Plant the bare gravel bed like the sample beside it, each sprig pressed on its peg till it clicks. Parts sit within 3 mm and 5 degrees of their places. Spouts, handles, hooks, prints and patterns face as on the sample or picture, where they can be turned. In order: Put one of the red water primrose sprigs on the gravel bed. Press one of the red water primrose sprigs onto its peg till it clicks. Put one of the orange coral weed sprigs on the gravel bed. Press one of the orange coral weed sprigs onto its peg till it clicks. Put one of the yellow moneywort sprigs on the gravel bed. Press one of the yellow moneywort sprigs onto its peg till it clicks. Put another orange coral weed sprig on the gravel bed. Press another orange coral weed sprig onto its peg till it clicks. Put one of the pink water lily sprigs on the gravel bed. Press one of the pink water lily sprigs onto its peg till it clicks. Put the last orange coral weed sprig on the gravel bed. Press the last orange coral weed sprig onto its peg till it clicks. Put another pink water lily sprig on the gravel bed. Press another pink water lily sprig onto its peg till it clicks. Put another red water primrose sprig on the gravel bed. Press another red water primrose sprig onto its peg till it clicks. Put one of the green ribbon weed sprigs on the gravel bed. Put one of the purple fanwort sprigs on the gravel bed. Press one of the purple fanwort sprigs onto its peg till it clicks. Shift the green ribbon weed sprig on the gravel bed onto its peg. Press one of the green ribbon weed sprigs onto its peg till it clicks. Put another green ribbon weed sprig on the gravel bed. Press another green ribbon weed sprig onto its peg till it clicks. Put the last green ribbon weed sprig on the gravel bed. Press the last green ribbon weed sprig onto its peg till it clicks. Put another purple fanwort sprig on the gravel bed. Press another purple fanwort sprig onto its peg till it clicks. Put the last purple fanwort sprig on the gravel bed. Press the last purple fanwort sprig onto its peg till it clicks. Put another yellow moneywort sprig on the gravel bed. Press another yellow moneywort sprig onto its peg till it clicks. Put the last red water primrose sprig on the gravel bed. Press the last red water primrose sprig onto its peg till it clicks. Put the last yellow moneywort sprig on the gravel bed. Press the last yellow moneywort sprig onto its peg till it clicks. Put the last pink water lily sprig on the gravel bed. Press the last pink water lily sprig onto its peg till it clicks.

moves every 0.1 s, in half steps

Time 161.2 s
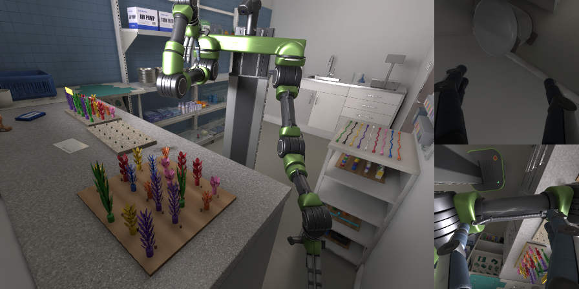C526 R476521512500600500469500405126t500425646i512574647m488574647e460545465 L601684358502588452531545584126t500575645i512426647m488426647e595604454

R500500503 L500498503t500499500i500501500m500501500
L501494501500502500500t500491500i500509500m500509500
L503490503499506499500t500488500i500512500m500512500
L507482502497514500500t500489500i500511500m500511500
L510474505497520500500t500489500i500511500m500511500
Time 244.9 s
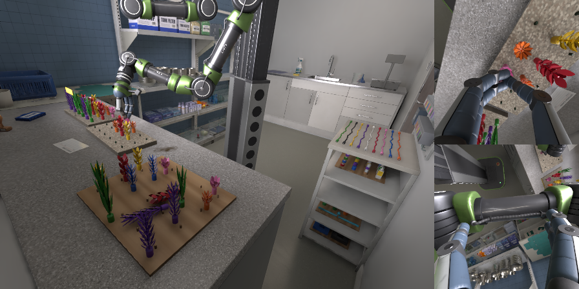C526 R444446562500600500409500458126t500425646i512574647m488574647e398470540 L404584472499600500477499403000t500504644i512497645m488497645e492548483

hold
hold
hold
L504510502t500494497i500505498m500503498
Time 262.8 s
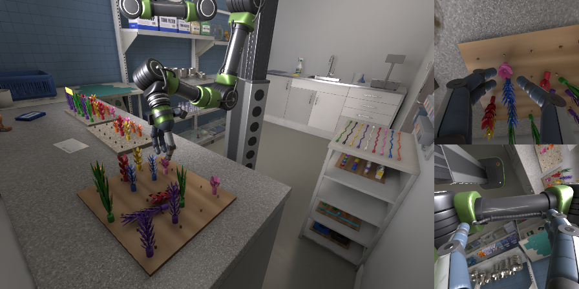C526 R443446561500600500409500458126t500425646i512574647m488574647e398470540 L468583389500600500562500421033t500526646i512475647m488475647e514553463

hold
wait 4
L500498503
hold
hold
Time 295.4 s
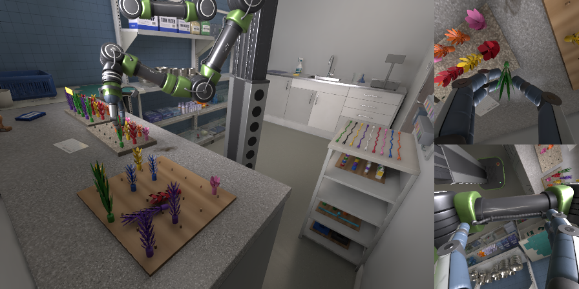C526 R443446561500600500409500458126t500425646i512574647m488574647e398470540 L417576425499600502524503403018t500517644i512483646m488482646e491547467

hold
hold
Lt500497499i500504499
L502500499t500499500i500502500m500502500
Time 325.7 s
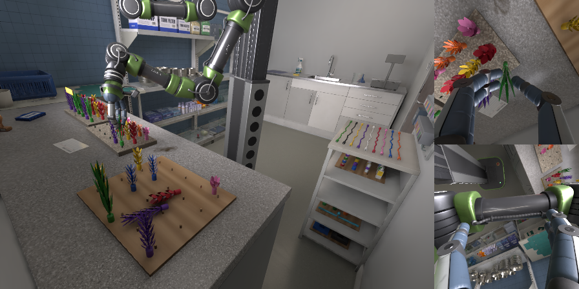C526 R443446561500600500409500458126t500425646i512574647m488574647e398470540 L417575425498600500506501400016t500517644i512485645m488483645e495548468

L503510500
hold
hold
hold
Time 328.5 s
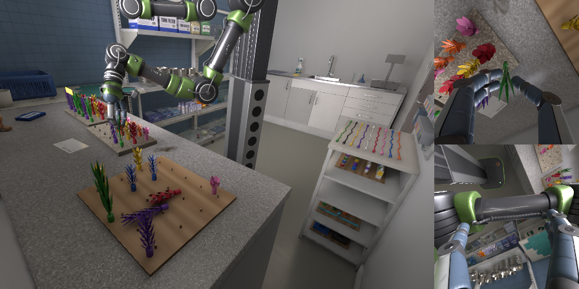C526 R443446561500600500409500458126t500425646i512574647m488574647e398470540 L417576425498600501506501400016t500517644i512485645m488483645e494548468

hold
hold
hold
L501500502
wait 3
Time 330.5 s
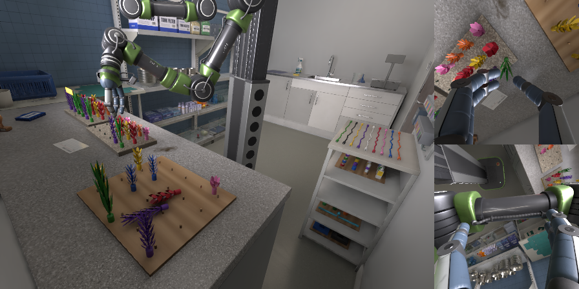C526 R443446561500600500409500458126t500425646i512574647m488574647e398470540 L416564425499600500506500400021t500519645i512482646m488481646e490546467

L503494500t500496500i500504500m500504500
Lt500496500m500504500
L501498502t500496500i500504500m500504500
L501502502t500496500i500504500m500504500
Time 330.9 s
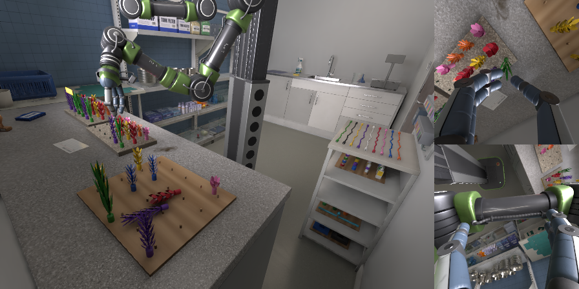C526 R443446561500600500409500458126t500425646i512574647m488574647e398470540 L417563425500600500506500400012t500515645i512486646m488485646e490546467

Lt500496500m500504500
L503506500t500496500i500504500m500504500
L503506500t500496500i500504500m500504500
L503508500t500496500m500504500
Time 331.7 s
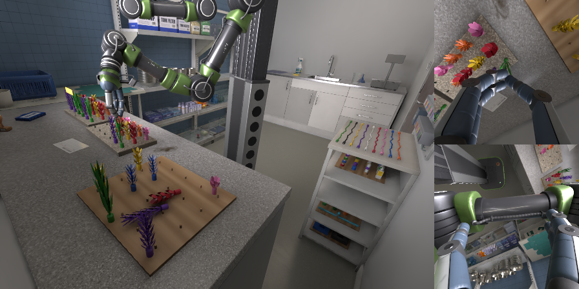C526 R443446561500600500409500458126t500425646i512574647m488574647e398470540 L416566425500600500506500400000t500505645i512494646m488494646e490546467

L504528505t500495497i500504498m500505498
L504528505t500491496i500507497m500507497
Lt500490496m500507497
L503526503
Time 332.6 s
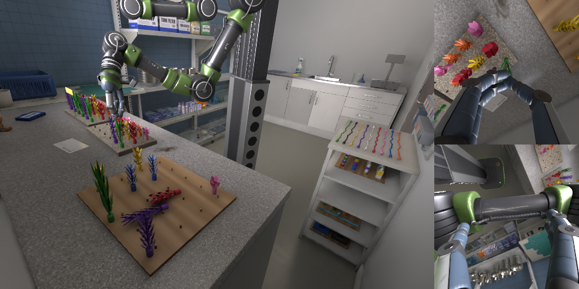C526 R443446562500600500409500458126t500425646i512574647m488574647e398470540 L416566426499600499506500400000t500503643i512496645m488496645e490546467

L507478489t500513502i500488502m500488502
L511466473t500519502i500480502m500484501
L523466443500502500500t500520502m500481501
L536476414500506500500
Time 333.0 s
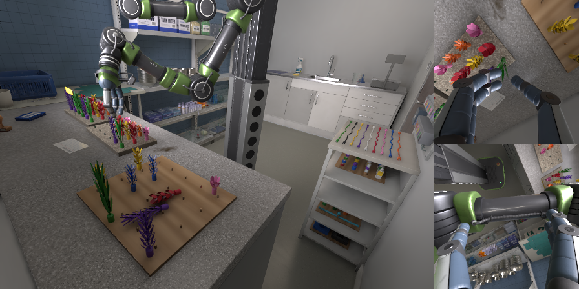C526 R442446561500600500409500458126t500425646i512574647m488574647e398470540 L417563422500600500505500400021t500519645i512480647m488482646e490546465

L544486386500510500500i500495500
L549492370500512500500
L551496360500512500500
L551498357498512501500
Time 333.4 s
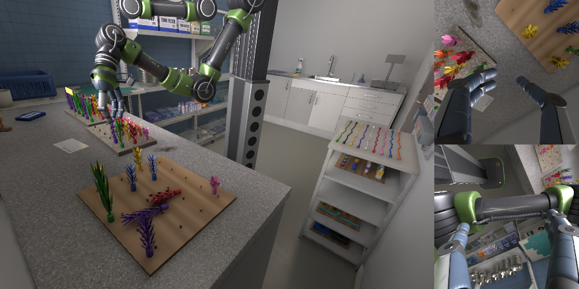C526 R443446561500600500409500458126t500425646i512574647m488574647e398470540 L424561403500600501500501400033t500526645i512476647m488475646e491545458

L551496357498514501500
L551494357498516501500
L553494359497516500500
L553494359497516500500
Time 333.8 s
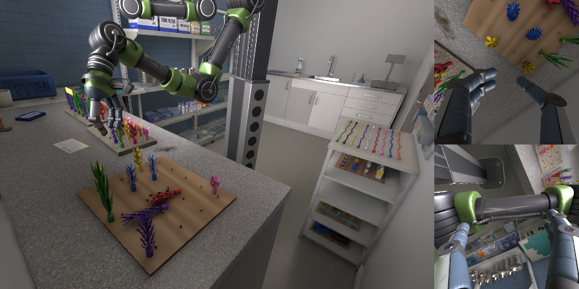C526 R443446561500600500409500458126t500425646i512574647m488574647e398470540 L432561380500600501492501400033t500526645i512476647m488475646e493542448

L553494359498514501500
L551494357498514501500
L551496360498512501500
L549496367498512501500
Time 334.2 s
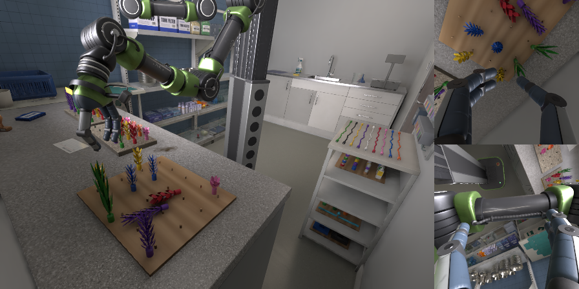C526 R443446561500600500409500458126t500425646i512574647m488574647e398470540 L440561358500600501484501401033t500526645i512476647m488475646e494537436

L545496381498510501500
L539496396
L529508425498504501500
L520520452
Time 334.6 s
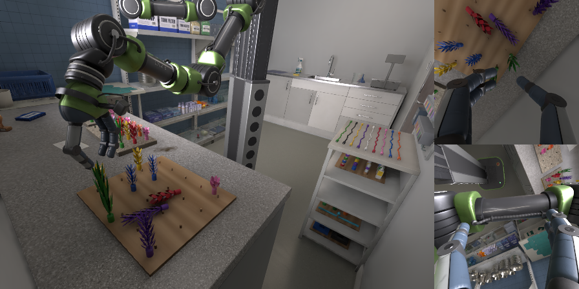C526 R443446561500600500409500458126t500425646i512574647m488574647e398470540 L446561340500600501480501402033t500526645i512476647m488475646e495531426

L512526477497502500500
L506524492
L503516500
L501510502
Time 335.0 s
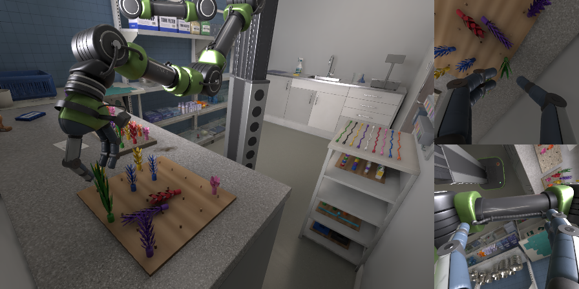C526 R443446561500600500409500458126t500425646i512574647m488574647e398470540 L447565337500600500479500402033t500526645i512476647m488475646e496531425

hold
hold
hold
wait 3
L499496506
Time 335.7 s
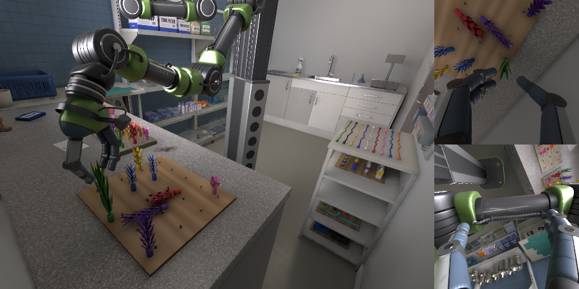C526 R443446561500600500409500458126t500425646i512574647m488574647e398470540 L447566336500600500479500402033t500526645i512476647m488475646e496531425

hold
L499496506
hold
hold
hold
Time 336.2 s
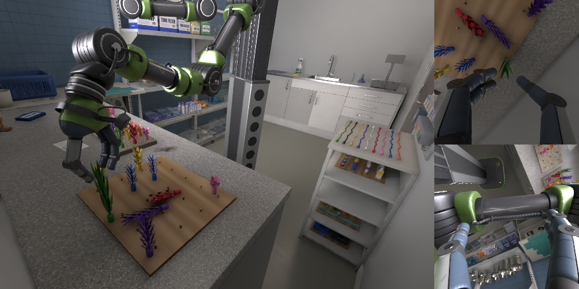C526 R443446561500600500409500458126t500425646i512574647m488574647e398470540 L447565337500600500479500402033t500526645i512476647m488475646e496531425

L501518504
L498540504
L498562504
L500568503t500496500i500504500m500504500
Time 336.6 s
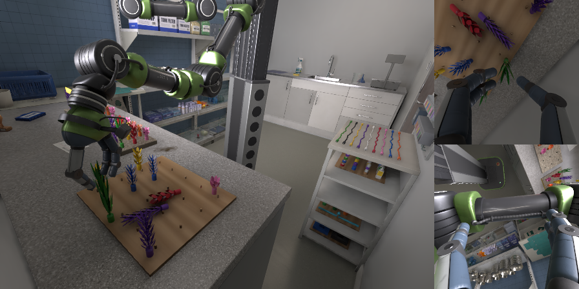C526 R443446561500600500409500458126t500425646i512574647m488574647e398470540 L446572337500600500479500402033t500526645i512476647m488475646e496532426

L501560502t500495500i500505500m500510500
L503544503i500505500m500504500
L503526503t500495500i500505500m500505500
L501514504t500495500i500505500m500503500
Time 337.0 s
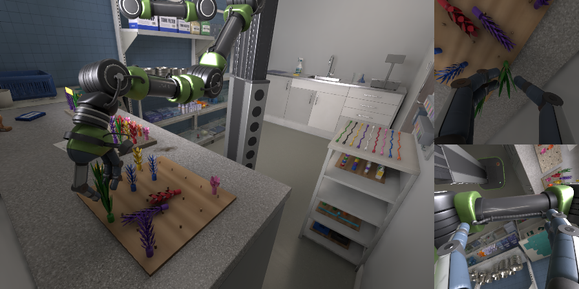C526 R443446561500600500409500458126t500425646i512574647m488574647e398470540 L447579337500600500479500402022t500520645i512481647m488481646e497533427

Lt500498499i500502499m500502499
Lt500496498i500504498m500504499
Lt500495497i500505498
L501502502t500495498i500504499
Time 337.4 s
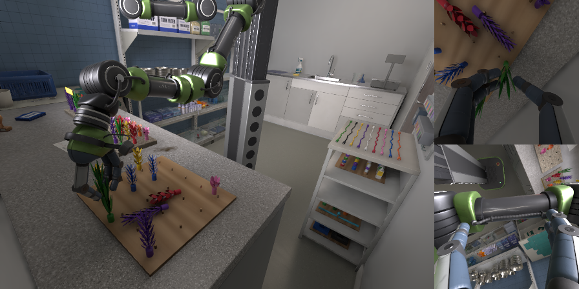C526 R443446561500600500409500458126t500425646i512574647m488574647e398470540 L446579337500600500479500402019t500519644i512482646m488483646e497533427

Lt500495499i500504499m500504499
hold
L503498503
L503486503
L501472502
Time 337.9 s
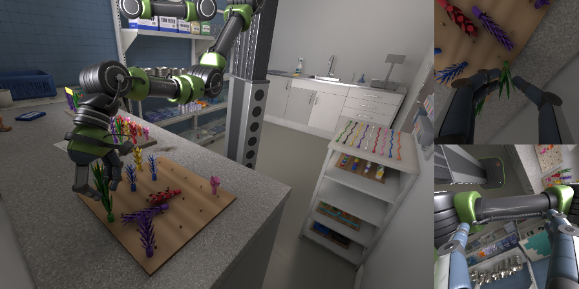C526 R443446561500600500409500458126t500425646i512574647m488574647e398470540 L447579337500600500479500402018t500518645i512482646m488483646e497533427

L501446502
L500424503
L501398504t500495499i500505499m500504499
L501380507
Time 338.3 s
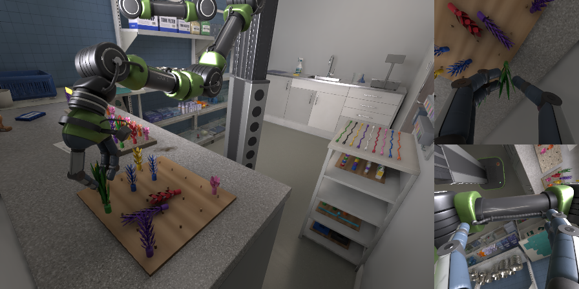C526 R443446561500600500409500458126t500425646i512574647m488574647e398470540 L446570337500600500479500402018t500518645i512482646m488484646e496532426

L495368519
L486368537500498500500i500505499m500505499
L472384567503496500500
L458406594503494500500t500495498
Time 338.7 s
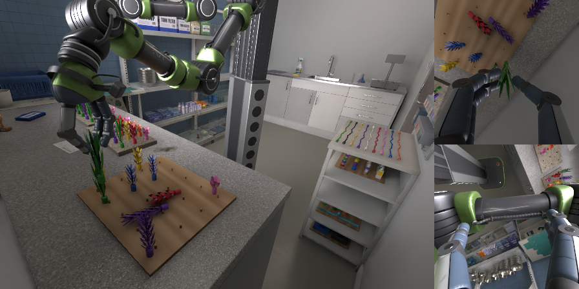C526 R443446561500600500409500458126t500425646i512574647m488574647e398470540 L445550341500600499480499402017t500518645i512483646m488484646e493529425

L446432617503492500500
L443454629502490499500
L439472635500488500500
L438486639503486500500
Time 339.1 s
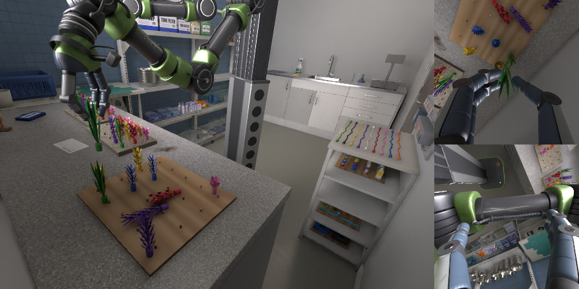C526 R443446561500600500409500458126t500425646i512574647m488574647e398470540 L436541360500600500484500401017t500517645i512483646m488484646e488531432

L438492639503484500500
L438494639503484500500
L438494639503484500500
L438494639501484502500
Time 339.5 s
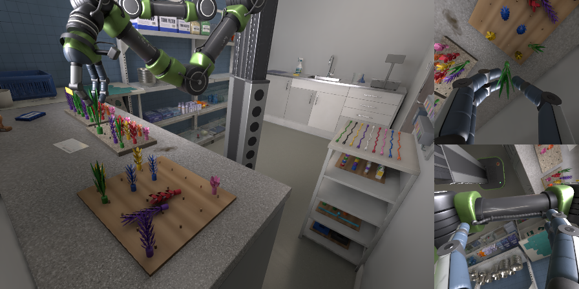C526 R443446561500600500409500458126t500425646i512574647m488574647e398470540 L425540381499600501493501400016t500517644i512483646m488485646e483534442

L438496639501484502500
L439496637501486502500
L439494637500488503500
L439494637498490504500
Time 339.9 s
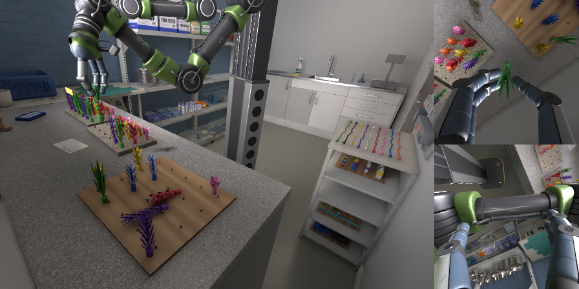C526 R443446561500600500409500458126t500425646i512574647m488574647e398470540 L415539403498600501501501400016t500517644i512483646m488485646e478535452

L438498639494494508500
L440502639490496510500
L440512639492498512500
L444526634
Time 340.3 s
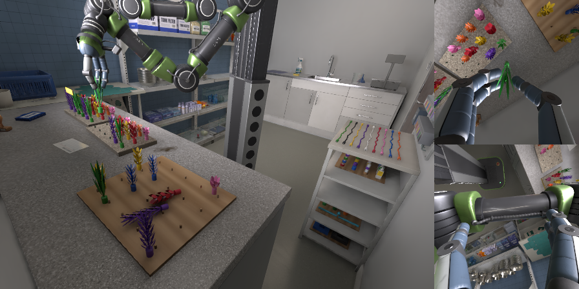C526 R443446561500600500409500458126t500425646i512574647m488574647e398470540 L405540424494600496504497400016t500517644i512483646m488485646e475536464

L447550618502496506500
L456574598506494501500
L469592567511490494500
L483596540512486490500
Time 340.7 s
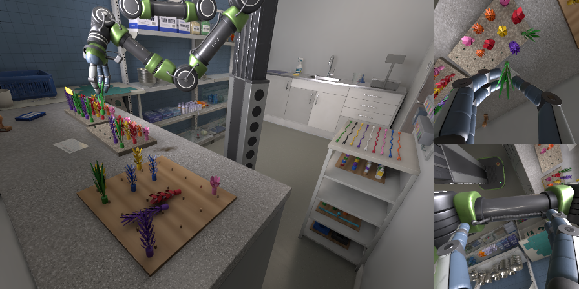C526 R443446561500600500409500458126t500425646i512574647m488574647e398470540 L397550441493600498507498400016t500517644i512483646m488485646e474537471

L494588518511486491500
L499572506508490494500
L503554503505494496500
L503538500
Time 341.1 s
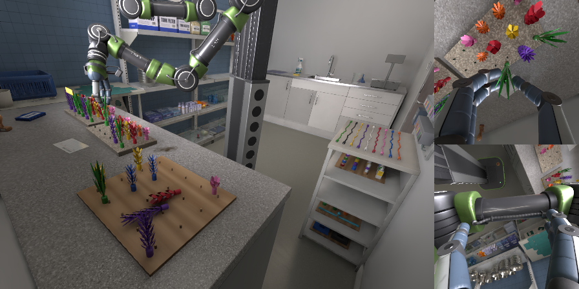C526 R443446561500600500409500458126t500425646i512574647m488574647e398470540 L396562443497600502513503401017t500518645i512483646m488484646e475538472

L503524500
L503514500
hold
Lt500496500i500505499m500504499
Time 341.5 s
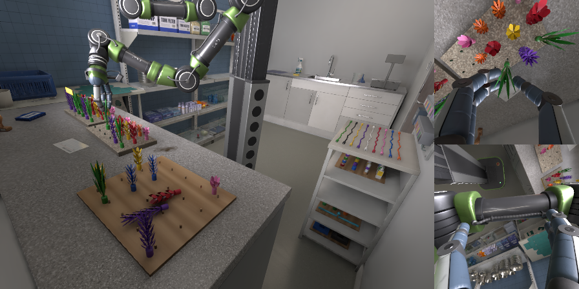C526 R443446561500600500409500458126t500425646i512574647m488574647e398470540 L396566443498600503514503401019t500519645i512482647m488484646e476538472

hold
hold
Lt500495498
hold
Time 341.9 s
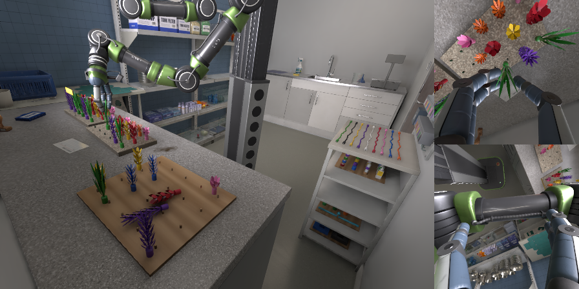C526 R443446561500600500409500458126t500425646i512574647m488574647e398470540 L396566443498600503514503401020t500520646i512482647m488484647e476539472

hold
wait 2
L503500497
hold
hold
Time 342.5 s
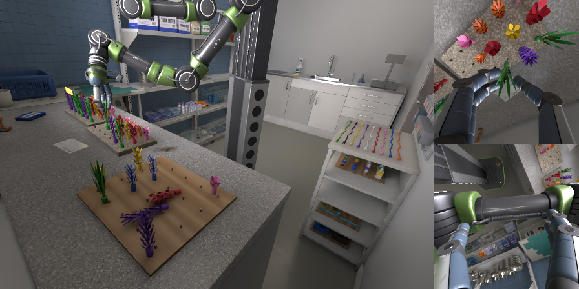C526 R443446561500600500409500458126t500425646i512574647m488574647e398470540 L396566443498600503514503401020t500520645i512482647m488484647e476539472

hold
L504524499
L506546498
L506554498
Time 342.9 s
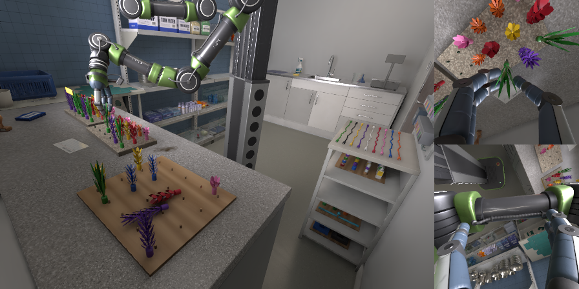C526 R443446561500600500409500458126t500425646i512574647m488574647e398470540 L396570443498600503514503401020t500520645i512482647m488484647e477539472

L506546498
L504532499
L503522500
hold
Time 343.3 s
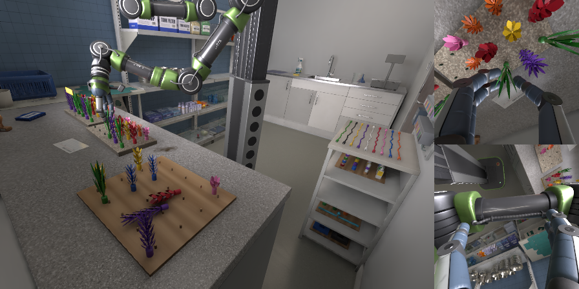C526 R443446561500600500409500458126t500425646i512574647m488574647e398470540 L397576443498600503514503401020t500520645i512482647m488484647e479540472

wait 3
L502500499t500497499i500502499m500502499
L500500500t500501500i500501500m500501500
L500502500t500502500i500498500m500498500
L500498500t500503500i500497500m500497500
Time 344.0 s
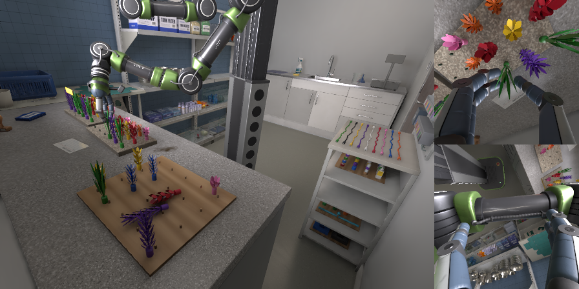C526 R443446561500600500409500458126t500425646i512574647m488574647e398470540 L396576443498600503514503401022t500521645i512481647m488483647e479540472

L501480502t500503500i500496500m500495500
L503456500t500503500i500496500
L503436500i500496500m500495500
L503430500499500498500i500498500m500497500
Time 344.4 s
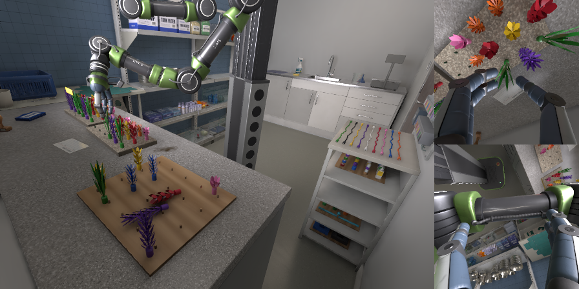C526 R443446561500600500409500458126t500425646i512574647m488574647e398470540 L396570443497600503514503401030t500524645i512477647m488478647e478540472

L503442500
L501462502t500496500i500505500m500505500
L501480502499500498500t500495500i500506500
L501490502497500497500t500495500i500506500m500505500
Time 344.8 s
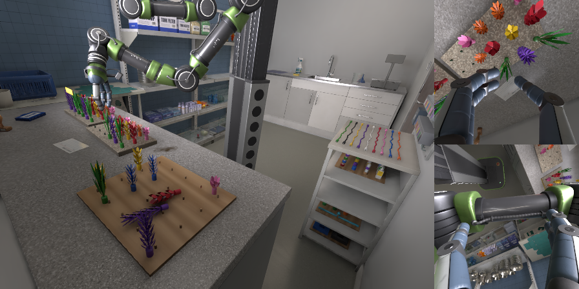C526 R443446561500600500409500458126t500425646i512574647m488574647e398470540 L396564443498600502514502401023t500521645i512481647m488481647e475538471

L503494500t500495500i500506500m500505500
L503494500497500497500t500495500i500506500m500505500
L503496500t500495500i500506500m500505500
L503498500t500495500i500506500m500506500
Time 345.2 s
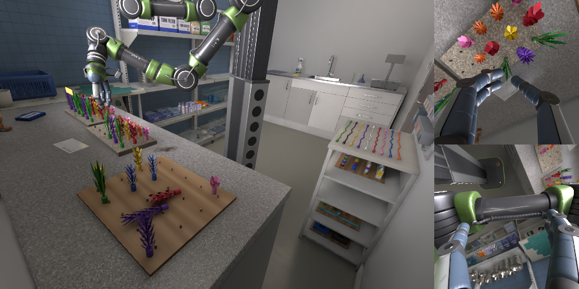C526 R443446561500600500409500458126t500425646i512574647m488574647e398470540 L396563443500600501514501401012t500515645i512487647m488486647e474537472

L503502500t500495500i500506500m500506500
L503504500t500495500i500506500m500506500
L503506500t500495500i500506499m500506500
L503506500t500495500i500505499m500506500
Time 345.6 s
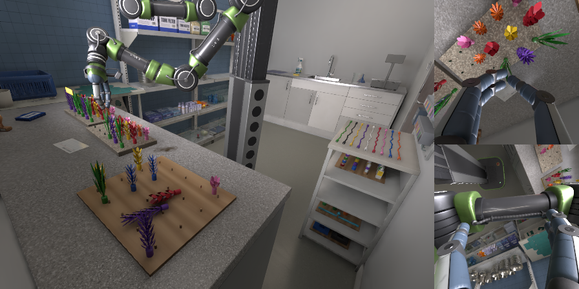C526 R443446561500600500409500458126t500425646i512574647m488574647e398470540 L396564443500600501514501401000t500509645i512494647m488493647e474538472

L503508500t500495500
L503510500t500497499i500503499m500503499
L503514500t500494497i500506498m500505497
L501520502t500491495i500508497m500508496
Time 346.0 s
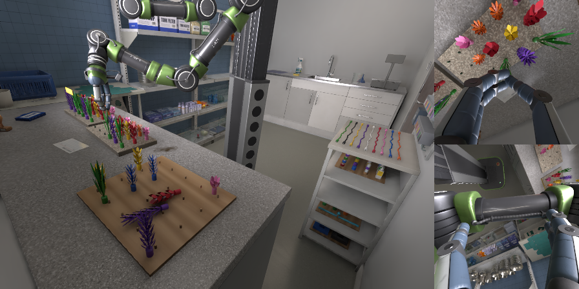C526 R443446561500600500409500458126t500425646i512574647m488574647e398470540 L396566443500600500514500401000t500505644i512497646m488497646e475538472

L503524503t500493497i500506498m500506498
L504528505t500491496i500507497m500507497
L503528503
hold
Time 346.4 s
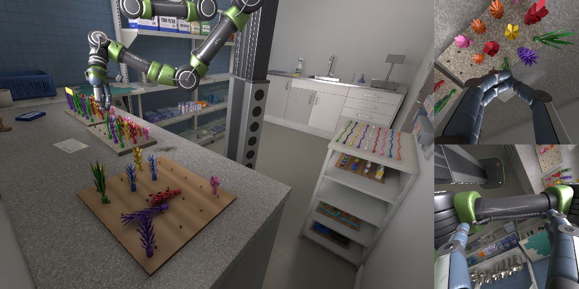C526 R443446562500600500409500458126t500425646i512574647m488574647e398470540 L396566443499600500514500401000t500504643i512499645m488498645e475538472

Lt500492497
hold
hold
hold
L506510501t500493497i500505498
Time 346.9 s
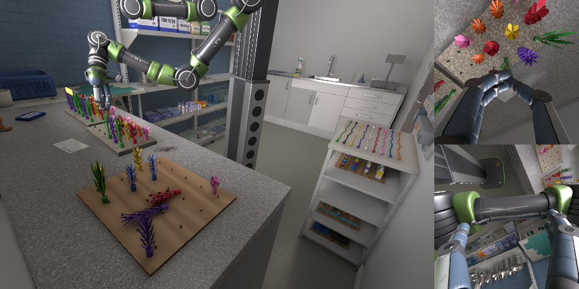C526 R443446562500600500409500458126t500425646i512574647m488574647e398470540 L396566443499600500514500401000t500504643i512499645m488498645e475538472

L506494498t500500499i500498500m500499500
L510480490t500512502i500486502m500486502
L514468476500500500500t500519502i500482501m500478502
L528466449t500519502i500480501
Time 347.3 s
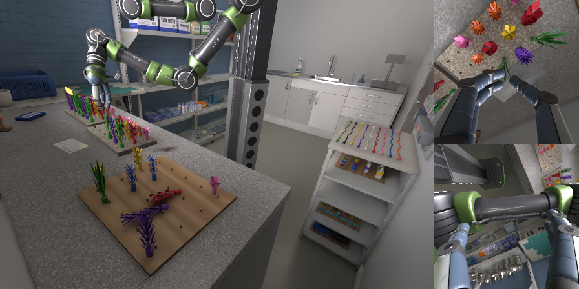C526 R442446561500600500409500458126t500425646i512574647m488574647e398470540 L397564441500600500514500401015t500517645i512486646m488484647e475538471

L541474420m500487501
L552486396t500506500m500494500
L556494379
L557496371
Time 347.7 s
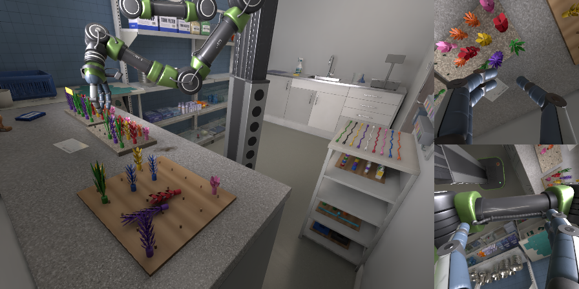C526 R443446561500600500409500458126t500425646i512574647m488574647e398469540 L404562425500600500514500401033t500526645i512476646m488476647e478539466

L557498368500502500500
L559496369
L560496371
L560494371497502500500
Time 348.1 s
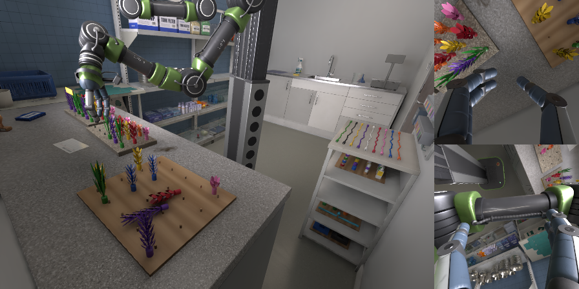C526 R443446561500600500409500458126t500425646i512574647m488574647e398470540 L413561404500600501513501401033t500526645i512476646m488475647e482540457

L560494371
L560496371
L559496369
L559496369
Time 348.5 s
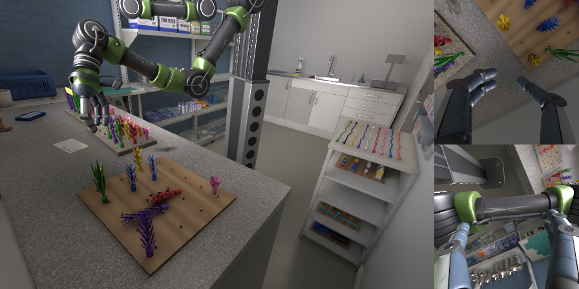C526 R443446561500600500409500458126t500425646i512574647m488574647e398470540 L422561384500600500512500401033t500526645i512476646m488475647e485538449

L559496369498502501500
L560496374
L558496378
L552496390
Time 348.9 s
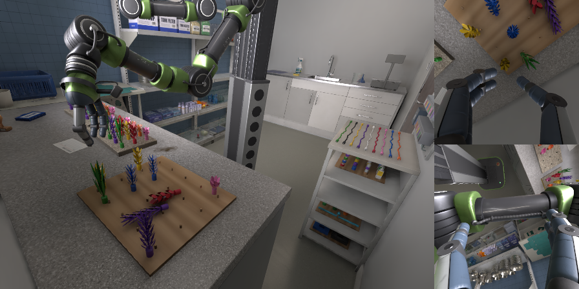C526 R443446561500600500409500458126t500425646i512574647m488574647e398470540 L431561364500600500511500401033t500526645i512476646m488475647e487535439

L545498404
L532510432
L521522457
L510528481
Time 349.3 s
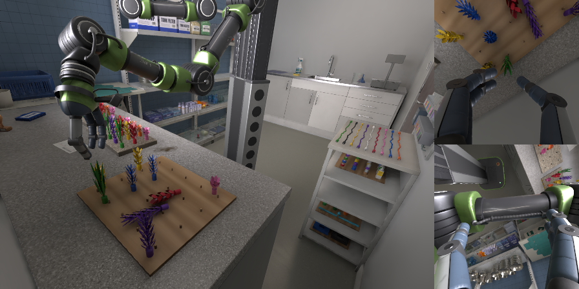C526 R443446561500600500409500458126t500425646i512574647m488574647e398470540 L436563352500600500511500401033t500526645i512476646m488475647e488532432

L505524493
L503516500
hold
hold
